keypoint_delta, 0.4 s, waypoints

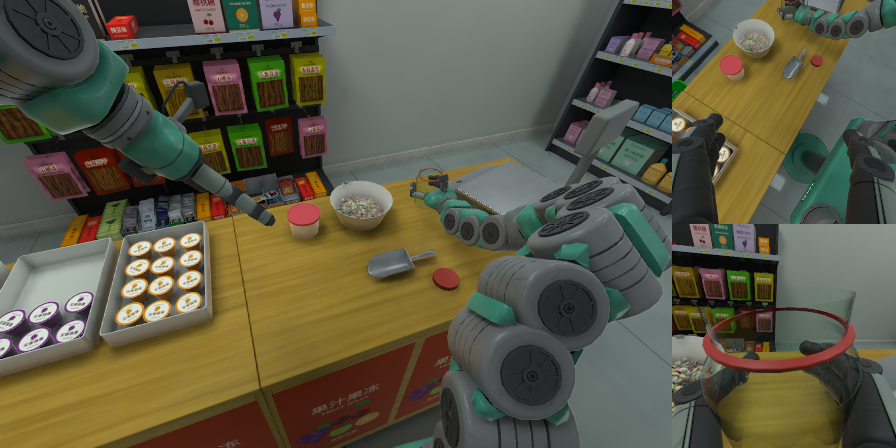R 289 565 838, -20 14 97, 97 -12 22, 44, tips 0 -36 144, 12 24 144, -12 26 145. L -147 254 346, 38 85 36, 74 -5 -67, 126, tips 0 75 145, 12 -74 147, -12 -74 147. Camera 699, 0 66 75, 100 0 0

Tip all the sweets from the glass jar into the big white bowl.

R529560498512497504485511496t500531491i500483496m500477494 L500500500500500500500500500
